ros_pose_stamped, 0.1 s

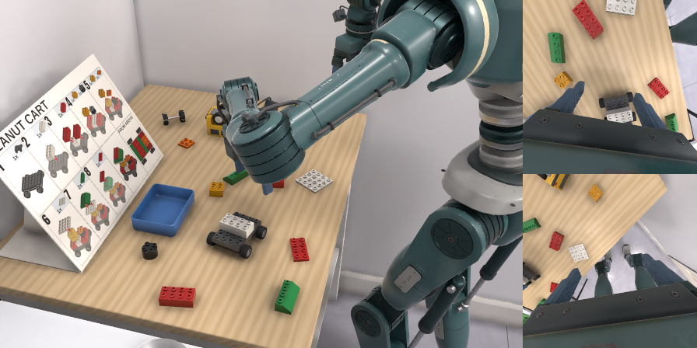R 352 14 214, 0 0 -100, 0 -100 0, 110. L 334 337 106, -2 -15 -99, -100 7 1, 87. Base. Camera -422 977 840, 61 -53 -59, -66 -76 1
right_pose: {position: {x: 0.3524, y: 0.0142, z: 0.2145}, orientation: {x: 1.000, y: 0.000, z: 0.001, w: 0.000}}
right_gripper: {position: 0.1100}
left_pose: {position: {x: 0.3343, y: 0.3371, z: 0.1061}, orientation: {x: 0.678, y: -0.731, z: 0.049, w: 0.058}}
left_gripper: {position: 0.0874}
base: {forward: 0.0000, left: 0.0000, turn_left: 0.000}

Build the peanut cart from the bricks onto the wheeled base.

right_pose: {position: {x: 0.3524, y: 0.0142, z: 0.2141}, orientation: {x: 1.000, y: 0.000, z: 0.001, w: 0.000}}
left_pose: {position: {x: 0.3492, y: 0.3079, z: 0.1022}, orientation: {x: 0.623, y: -0.780, z: 0.035, w: 0.045}}
base: {forward: 0.0001, left: 0.0001, turn_left: 0.000}
